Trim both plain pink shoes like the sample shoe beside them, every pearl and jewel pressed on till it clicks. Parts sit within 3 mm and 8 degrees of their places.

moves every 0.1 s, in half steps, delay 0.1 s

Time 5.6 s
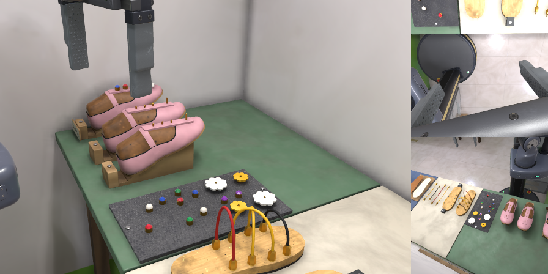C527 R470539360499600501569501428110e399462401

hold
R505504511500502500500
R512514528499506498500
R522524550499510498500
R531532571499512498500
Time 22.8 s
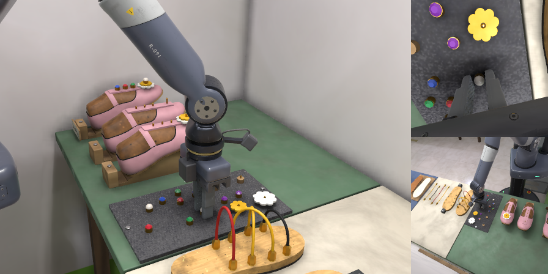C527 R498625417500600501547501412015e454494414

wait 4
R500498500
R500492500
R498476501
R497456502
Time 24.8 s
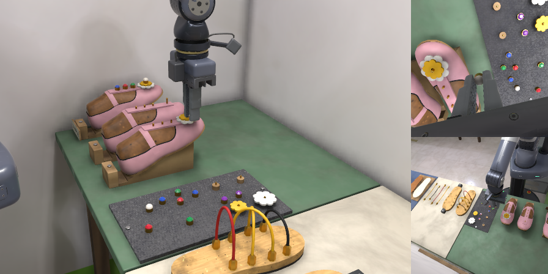C527 R491589456500600500547500412013e431476432

R487514567
R491522540
R495514518
R498504504
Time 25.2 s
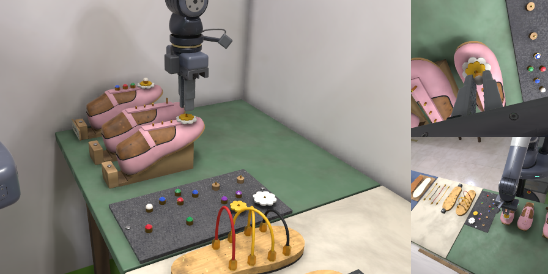C527 R489592468500600500547500412013e432479437

hold
hold
R499504498
R499508498
R499510498
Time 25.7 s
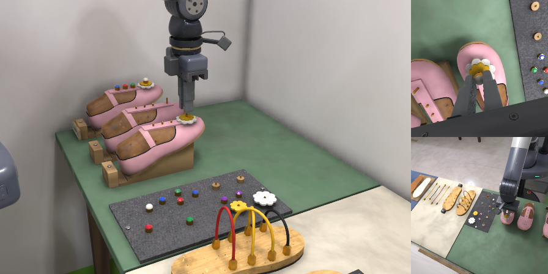C527 R488594469500600500547500412013e432479438

R499508498
R499508498
R500510500
R500508500
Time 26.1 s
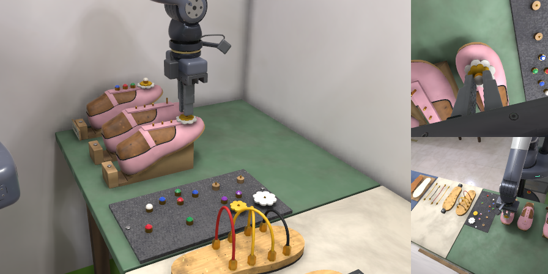C527 R488595469500600500547500412013e433480438

hold
hold
R500502500500500500510
R500502500500500500507
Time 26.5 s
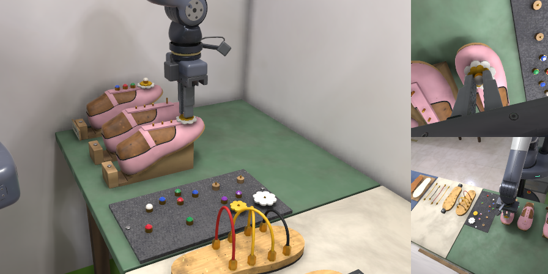C527 R488596469500600500547500412016e433480439

hold
hold
R499490498
R499476498
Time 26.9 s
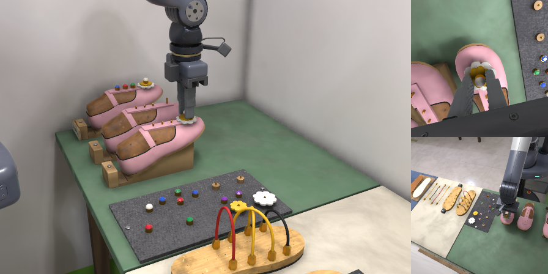C527 R488596469500600500547500412020e433481439

R499472498
R499482498
R499492498
hold
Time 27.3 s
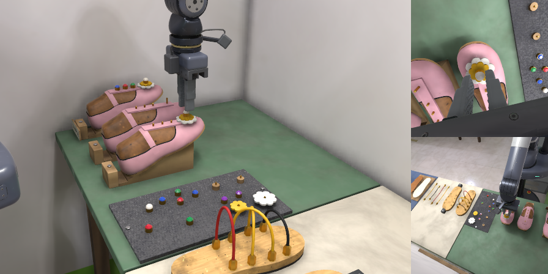C527 R489592469500600500547500412020e431479438

hold
R499500498500500500480
hold
hold
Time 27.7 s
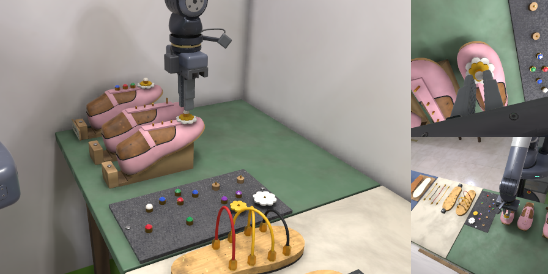C527 R489592469500600500547500412009e431479437

hold
hold
R500506500
R500512500
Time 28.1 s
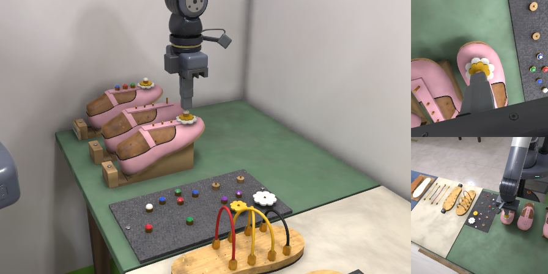C527 R489592469500600500547500412000e431479438

R499518498
R499522498
R497528499
R497528499
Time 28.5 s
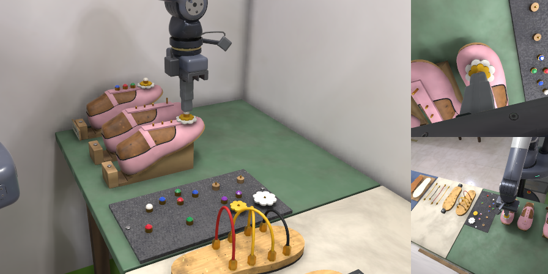C527 R489593469501600500547500412000e432479438

R497516499
R497500499501500502520
R497494499
R499492498500500500500
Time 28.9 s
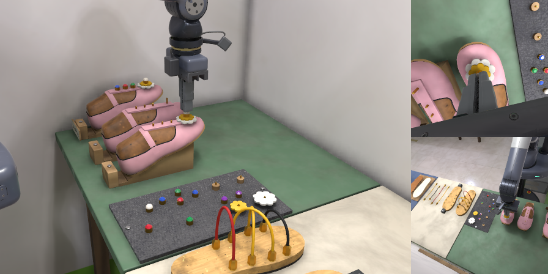C527 R488593469500600500547501412012e432479438

R499492498
hold
R499510498
R500522500
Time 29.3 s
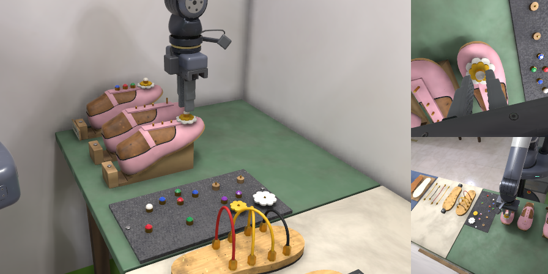C527 R488592469500600500547500412020e431479438

R500518500
R499508498
hold
hold
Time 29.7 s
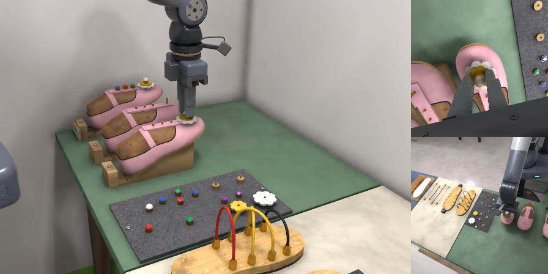C527 R488596469500600500547500412020e433480439

R499500498500500500480
hold
hold
hold
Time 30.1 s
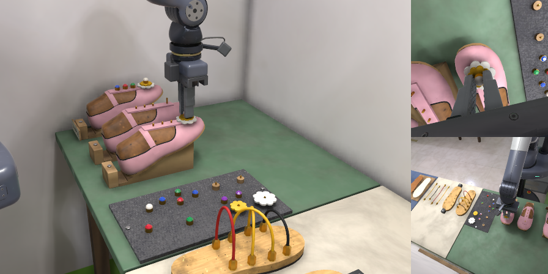C527 R489596469500600500547500412013e433480438

hold
R500496500
R500494500
hold
hold
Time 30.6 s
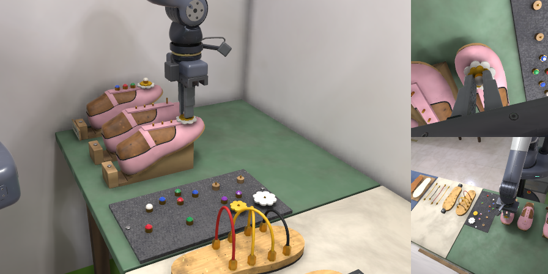C527 R489596469500600500547500412013e433480438

R500494500502498499510
R498494501502498499507
hold
hold
R498488494
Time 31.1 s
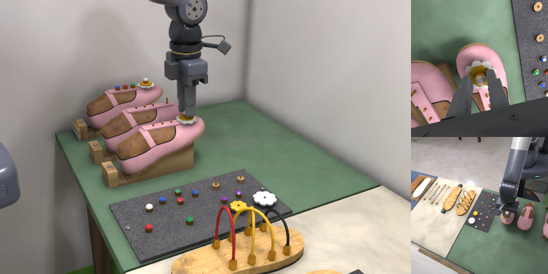C527 R488595469500600500548500412023e433480438

R499468488
R501460466
R504464430
R504476406498500501504
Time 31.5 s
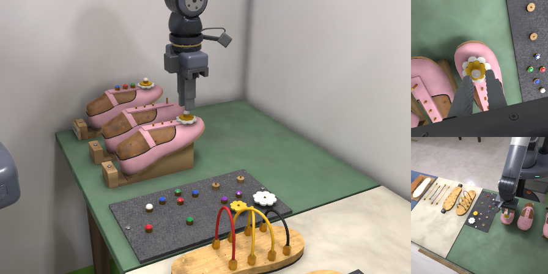C527 R489590466500600501548500412020e430477435

R504492398
R505506396
R506514395
R505526400
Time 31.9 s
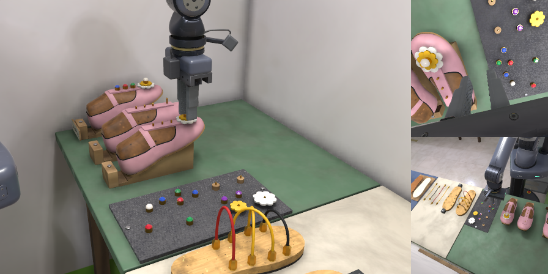C527 R490588444500600500548501412024e429473425

R505536403
R504546408
R505558417
R504572430
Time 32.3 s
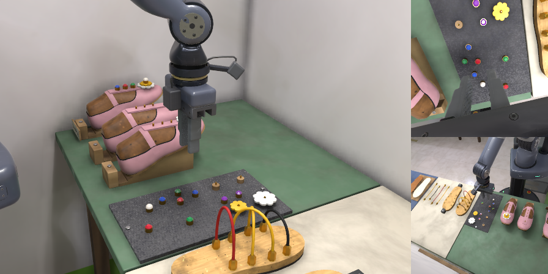C527 R491597421499600501548501412024e435477414

R504584445
R502582463
R502568482
R501544494
